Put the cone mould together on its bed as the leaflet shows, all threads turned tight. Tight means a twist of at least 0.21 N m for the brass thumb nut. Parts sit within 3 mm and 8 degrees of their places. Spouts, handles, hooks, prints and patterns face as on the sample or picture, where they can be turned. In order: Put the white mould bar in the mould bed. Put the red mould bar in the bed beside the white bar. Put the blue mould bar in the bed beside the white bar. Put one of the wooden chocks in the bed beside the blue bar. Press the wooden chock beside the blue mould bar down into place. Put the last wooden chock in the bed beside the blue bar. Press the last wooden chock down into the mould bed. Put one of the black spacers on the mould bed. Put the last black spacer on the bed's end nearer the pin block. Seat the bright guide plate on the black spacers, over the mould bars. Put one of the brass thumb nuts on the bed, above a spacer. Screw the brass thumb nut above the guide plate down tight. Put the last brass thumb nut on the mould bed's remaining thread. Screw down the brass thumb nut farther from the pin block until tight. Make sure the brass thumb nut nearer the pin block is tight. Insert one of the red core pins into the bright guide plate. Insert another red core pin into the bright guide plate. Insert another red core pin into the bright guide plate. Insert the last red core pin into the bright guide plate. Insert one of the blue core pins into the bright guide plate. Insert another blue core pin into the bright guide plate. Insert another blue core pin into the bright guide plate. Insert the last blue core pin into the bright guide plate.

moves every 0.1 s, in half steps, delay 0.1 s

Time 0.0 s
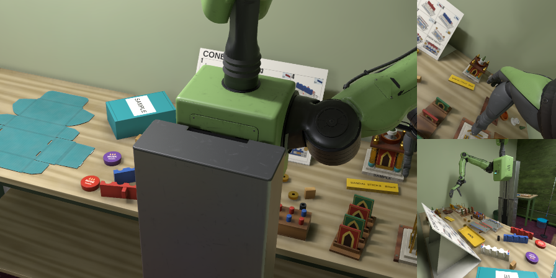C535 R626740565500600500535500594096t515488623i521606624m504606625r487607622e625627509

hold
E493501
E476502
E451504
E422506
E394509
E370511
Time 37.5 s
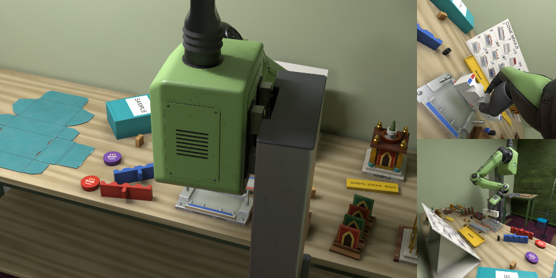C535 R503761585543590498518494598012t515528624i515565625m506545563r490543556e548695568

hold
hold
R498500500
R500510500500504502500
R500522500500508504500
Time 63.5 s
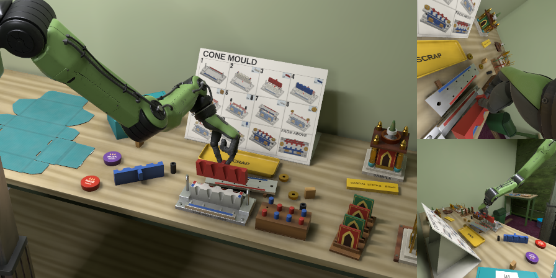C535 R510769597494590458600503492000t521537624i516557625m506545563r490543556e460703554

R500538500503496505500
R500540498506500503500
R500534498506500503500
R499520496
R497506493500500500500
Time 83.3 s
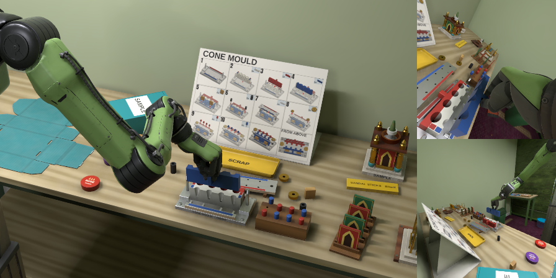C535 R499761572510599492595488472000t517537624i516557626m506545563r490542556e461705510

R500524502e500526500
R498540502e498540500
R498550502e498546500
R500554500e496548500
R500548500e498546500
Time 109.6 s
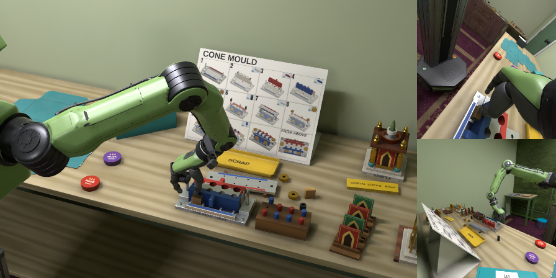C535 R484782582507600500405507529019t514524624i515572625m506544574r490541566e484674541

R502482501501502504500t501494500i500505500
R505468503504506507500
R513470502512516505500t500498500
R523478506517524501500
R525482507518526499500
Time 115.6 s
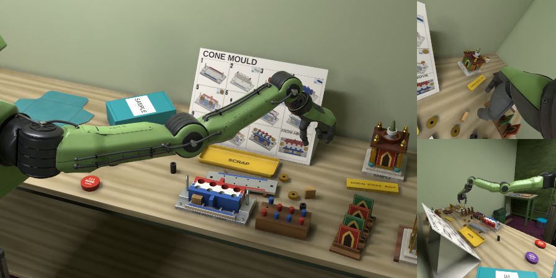C535 R572748594501600503599498515028t515517624i515576625m506544574r490541566e484716555

R500502500
R500512500e500512500
R498526501e500528500
R498538501e500538500
R501548502e500542500
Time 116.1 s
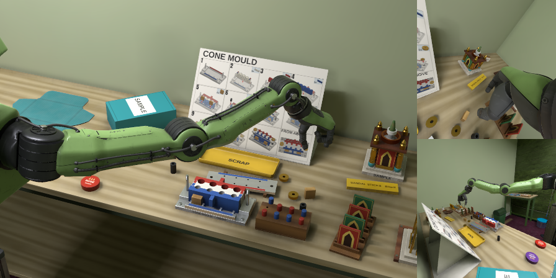C535 R572752594502600503599498514028t515517624i515576625m506544574r490541566e484719555

R500548500e500542500
R498542501e500542500
R500538500e500540500
R500538500e500540500
R500542500e500542500
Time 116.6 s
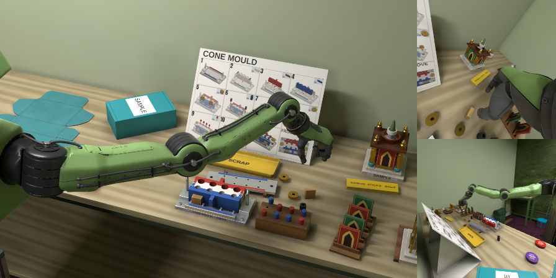C535 R573764595502600503599498515028t515517624i515576625m506544574r490541566e484730555

R500542500e500542500
R498542499e500542500
R498540499e500542500
R500540500e500540500
R500540500e500540500
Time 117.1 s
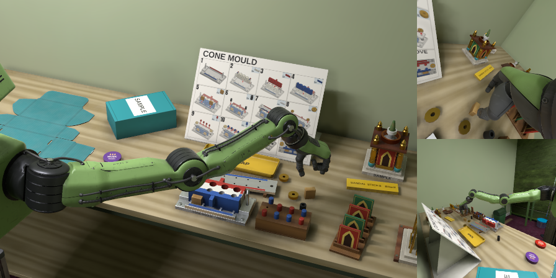C535 R572776594501600503599498514028t515517624i515576625m506544574r490541566e484742555

R500534500e500538500
R498522501e500530500
Re502516501
R500500500
hold
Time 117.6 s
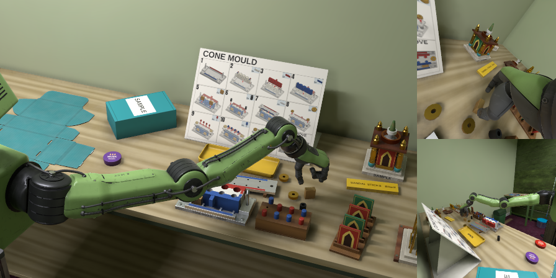C535 R572782595502600503599498515028t515517624i515576625m506544574r490541566e484750555

hold
hold
R498516501501504502500
R496532499501506502500
R496534499501506502500
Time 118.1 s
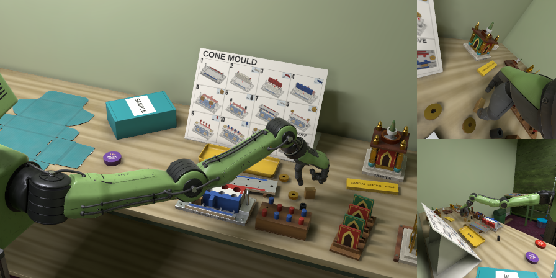C535 R572784594501600504599499513028t515517624i515576625m506544574r490541566e484751554

R498528501500504500500
R500516500
hold
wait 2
Rt500505500i500495500
hold
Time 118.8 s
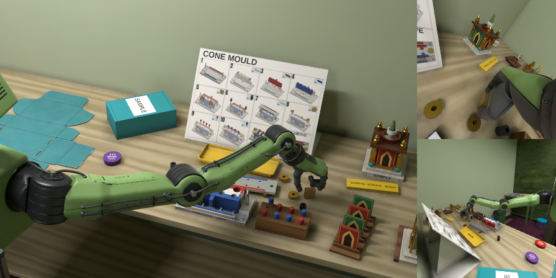C535 R572789594501600504599499510028t515517624i515576625m506544574r490541566e484754554

Rt500505500i500495500
Rt500504500i500495500
R498500501t500503500i500495500
Rt500503500i500495500
Rt500504500i500495500
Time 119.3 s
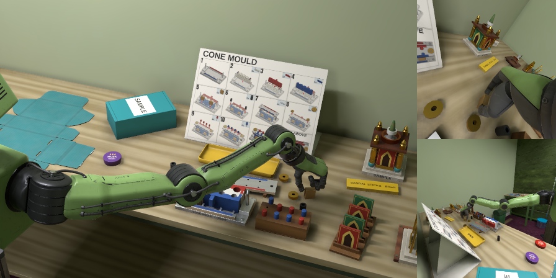C535 R572789594501600504599499510018t515524624i515569625m506544574r490541566e484754554

Ri500497500
Rt500505499i500494498m500500499
Rt501512497i502487496m500500497r500500497
Rt502518495i503482494
Rm500500497r500500497
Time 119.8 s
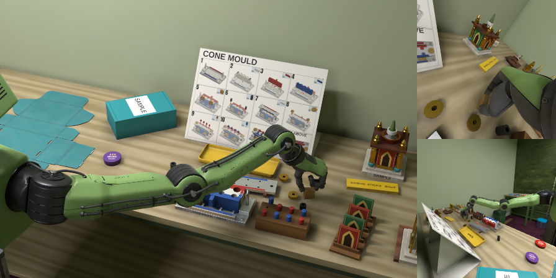C535 R572789594501600503599499510014t515526624i516566625m506544572r490541564e484754554

Rt501518495i502482495m500500497r500500497
Rm500500497
Rm500500497r500500497
hold
Rt502518495m500500497r500501497
R502488499
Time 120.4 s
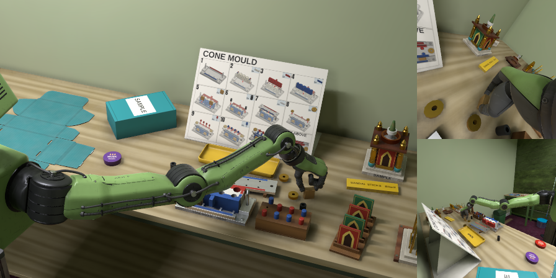C535 R572789594501600503599499510014t515526624i515566625m506544568r490541560e484754554

R501470498501500498500m500500497r500501498
R508464491501502489500
R518476484502502477500m500501498r500501498
R525488478501502468500
R522492475502502464500
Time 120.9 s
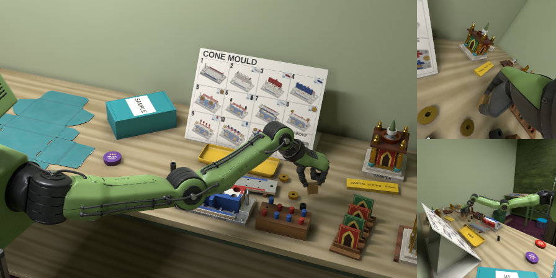C535 R574783593510599504599490510014t515526624i515566625m506544564r490542557e484757552

R518490474504500463500
R515488473504498463500
R511488472504494463500
R506490471502492464500
R504488472503488466500
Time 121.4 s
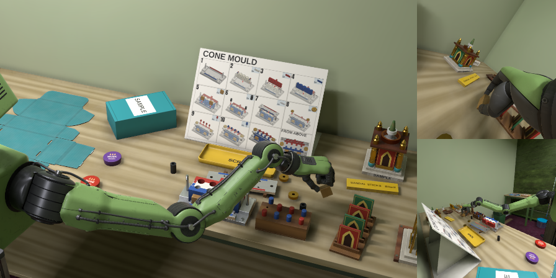C535 R580780585543590508590457510014t515526624i515566625m506545563r490543556e483773536

R502486472503486466500
R500486471503484468500
R499486469502480470500
R499484469499476473500
R497484470497474476500
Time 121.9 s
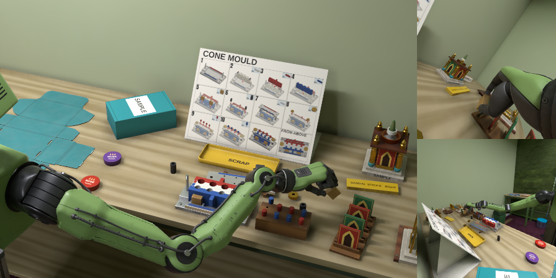C535 R582775578566573517570432521014t515526624i515566625m506545563r490543556e482776513

R496486470494470479500
R493486475491468484500
R490486478490468488500
R487488483488466493500
R483490486486466496500
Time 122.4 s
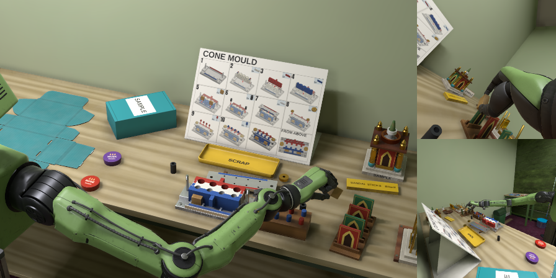C535 R581771571571562533548423542014t515526624i515565625m506545563r490543556e483763493

R483490490485468500500
R479492493484468502500
R476494496481468506500
R473496499481468507500
R471494502481468507500
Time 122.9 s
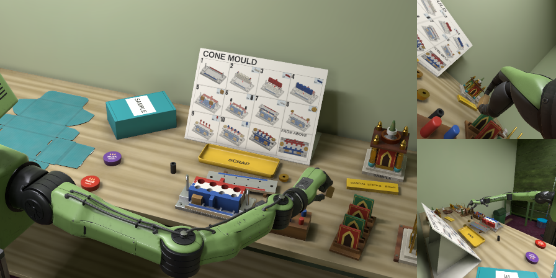C535 R575769569559568544531431565014t515526624i515565625m506545563r490543556e484744487

R470496503479470508500
R470496503479470508500
R474494503485478506500
R488496501493490504500
hold
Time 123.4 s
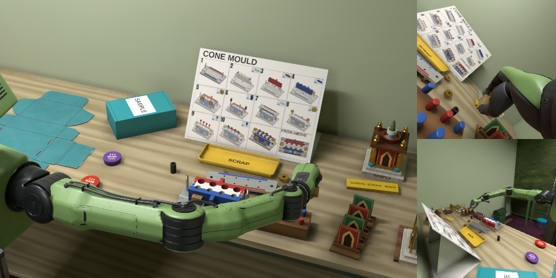C535 R567768570542579545515445582014t515526624i515565625m506545563r490543556e485730490

hold
hold
R484496502490488503500
R468494503483474507500
R462492505479470508500
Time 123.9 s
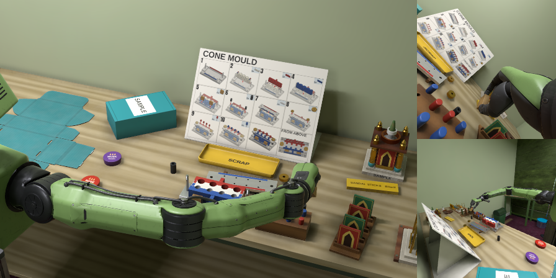C535 R565768570539581544513448585014t515526624i515565625m506545563r490543556e485727492

R459494503479470508500
R459492503479470508500
R457492502481468506500
R455490503481468506500
R457490502483468505500
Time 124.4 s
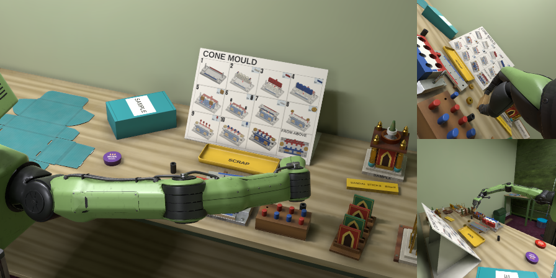C535 R554767571522591536489465593014t515526624i515566625m506545563r490543556e486718499

R456490500483468505500
R454490501483466505500
R454490501484466502500
R454490501486466502500
R456488500488466503500
